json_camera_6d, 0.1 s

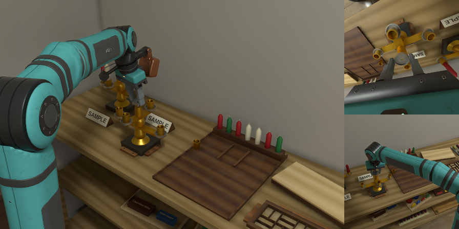R -119 -52 1250, 17 78 61, -67 -36 65, 40. Camera 782, -2 -86 -51
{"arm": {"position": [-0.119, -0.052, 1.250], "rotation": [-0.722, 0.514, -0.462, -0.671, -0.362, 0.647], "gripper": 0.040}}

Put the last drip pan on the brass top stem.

{"arm": {"position": [-0.119, -0.043, 1.255], "rotation": [-0.723, 0.514, -0.461, -0.671, -0.363, 0.647], "gripper": 0.001}}
